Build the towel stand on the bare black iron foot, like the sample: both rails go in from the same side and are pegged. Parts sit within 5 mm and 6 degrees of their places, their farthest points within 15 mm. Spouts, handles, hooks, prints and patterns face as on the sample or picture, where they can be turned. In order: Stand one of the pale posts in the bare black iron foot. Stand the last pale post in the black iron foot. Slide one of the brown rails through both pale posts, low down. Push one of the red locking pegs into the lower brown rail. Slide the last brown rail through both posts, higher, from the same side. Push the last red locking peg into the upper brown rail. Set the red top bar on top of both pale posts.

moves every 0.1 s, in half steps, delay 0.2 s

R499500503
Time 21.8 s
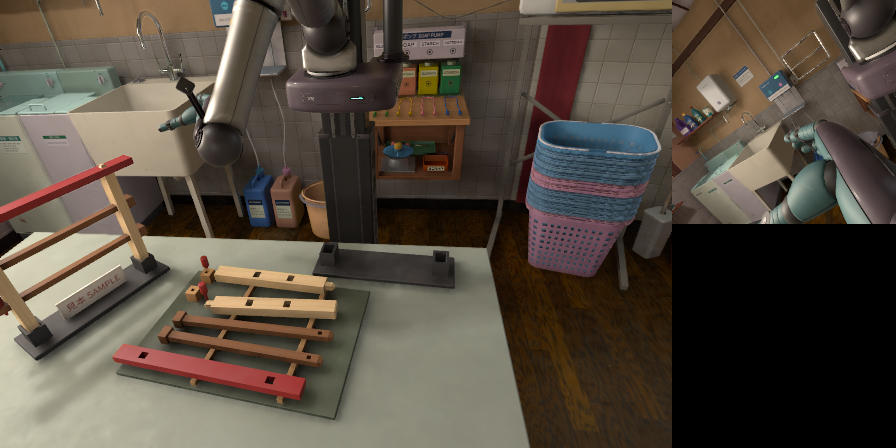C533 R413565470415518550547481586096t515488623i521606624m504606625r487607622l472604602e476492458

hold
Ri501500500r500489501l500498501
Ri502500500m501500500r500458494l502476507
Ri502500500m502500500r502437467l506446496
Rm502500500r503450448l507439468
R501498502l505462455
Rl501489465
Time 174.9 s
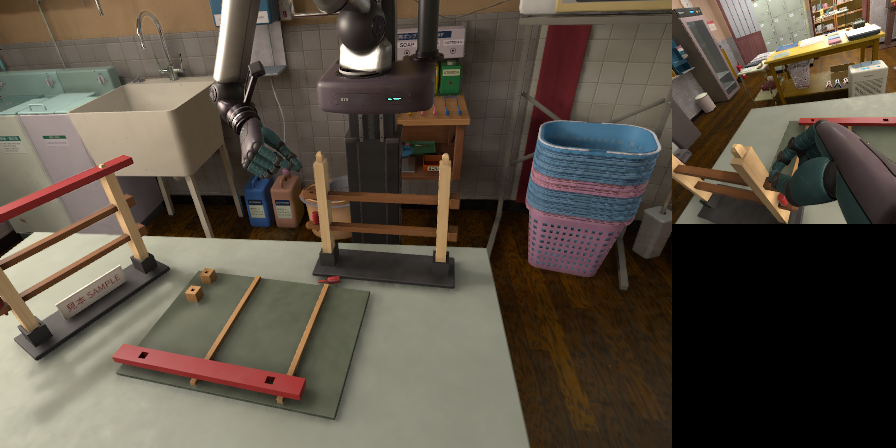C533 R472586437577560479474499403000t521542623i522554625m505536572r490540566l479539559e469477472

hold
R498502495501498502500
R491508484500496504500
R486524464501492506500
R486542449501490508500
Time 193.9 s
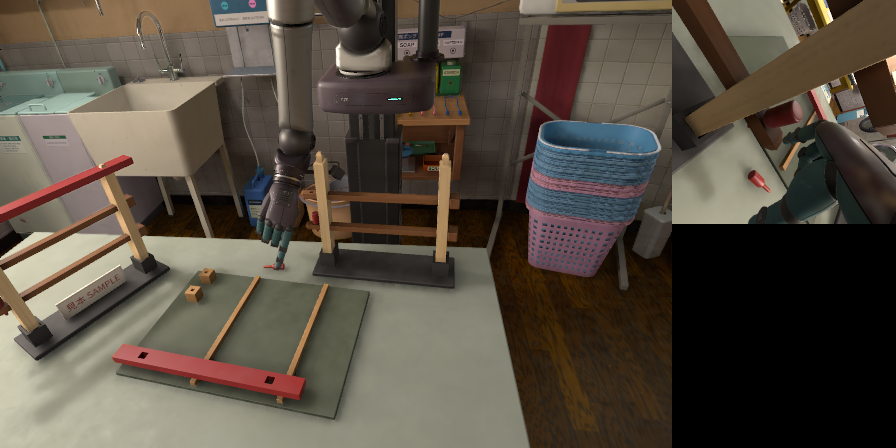C533 R459630431466594502495500400062t522492624i521601626m505536572r490540567l479539559e483494448

hold
hold
Rt500507500i500504498
Rt499518501i500495501
Rt499527501i500483503
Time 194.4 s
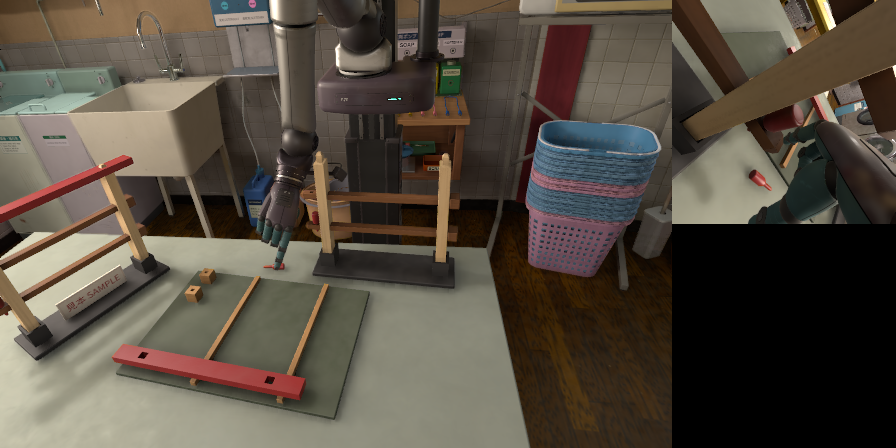C533 R459631431466594503493500400062t522492624i521601626m505536572r490540567l479539559e484494448

Rt499525500
Rt500517499i500483501
Rt500508499i500488500
Ri500490499
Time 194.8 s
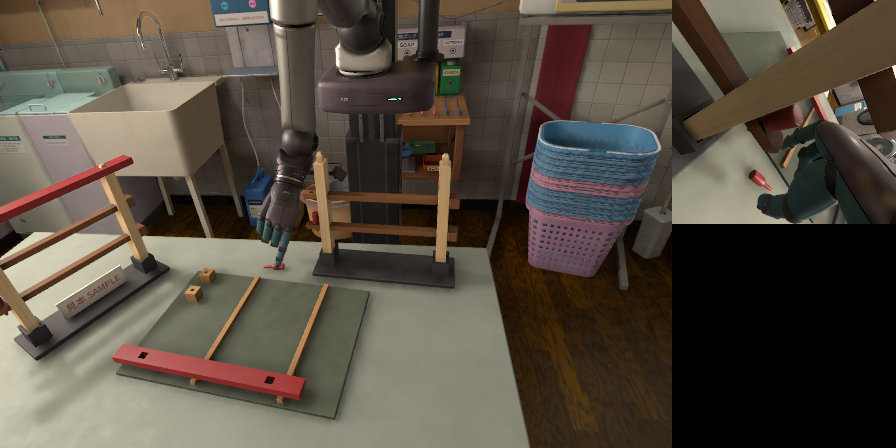C533 R459631431466594503493500400026t521520625i521586628m505536572r490540567l479539559e484494448

Ri500491499
Ri500493498
Ri500494498
Ri500496498
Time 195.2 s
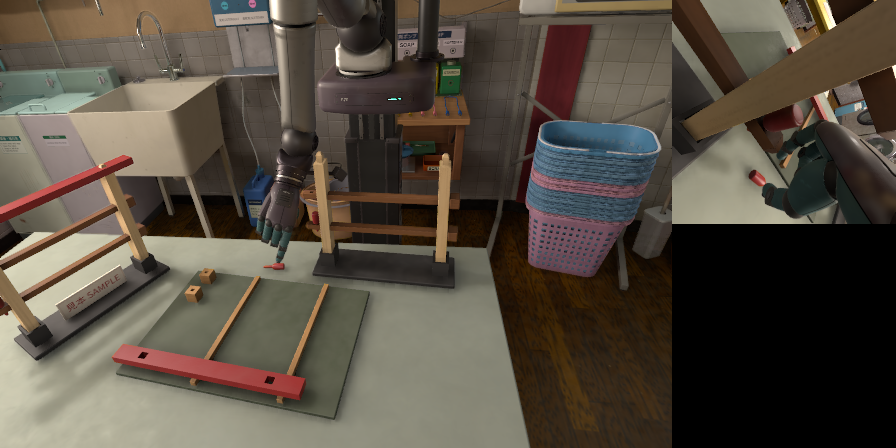C533 R459631431466594503493500400014t522525625i521573627m505536572r490540567l479539559e484494448

hold
Ri500499500
hold
R498502501
R497508499
R496520500
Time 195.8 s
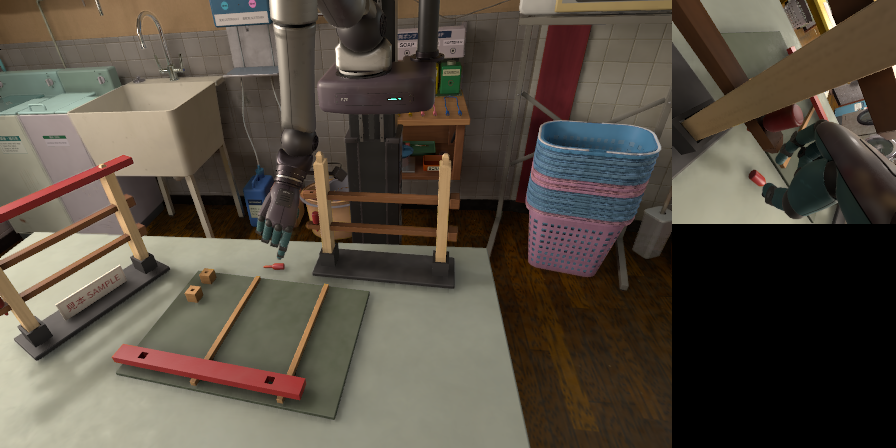C533 R459631431466594503493500400011t522525625i521567625m505536572r490540567l479539559e484494448

R494528501
R492534501498498501500
R491534500
R493532503
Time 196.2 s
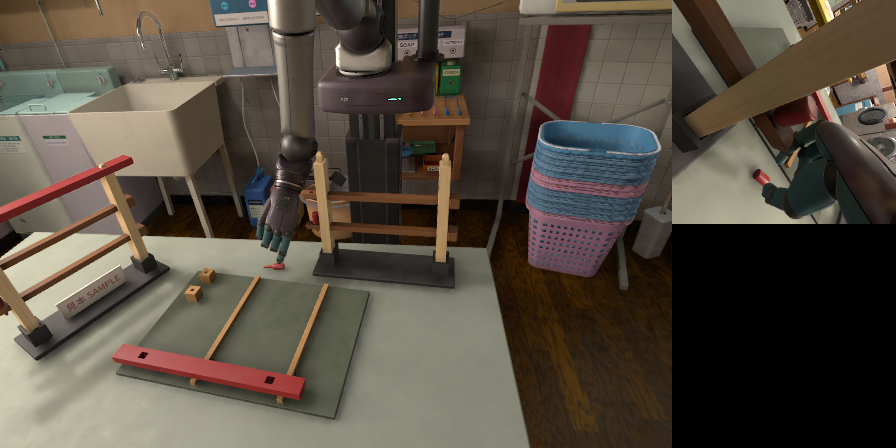C533 R458635431465594502493500400011t522525625i521567625m505536572r490540567l479539559e482499446

R495530502
R496522502
R496516502
hold
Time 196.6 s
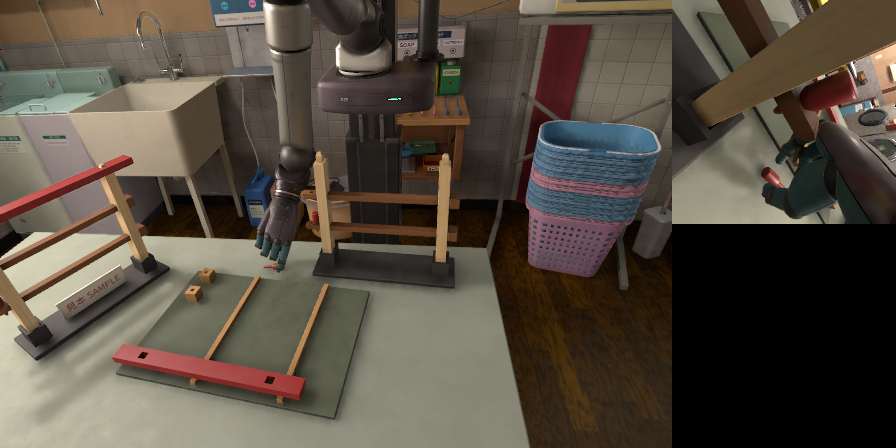C533 R457640431465594502494500400011t522525625i521567625m505536572r490540567l479539559e480505444

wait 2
R501500502
hold
Rt500502500i500493500
Rt501511500i500492500
Rt502512500
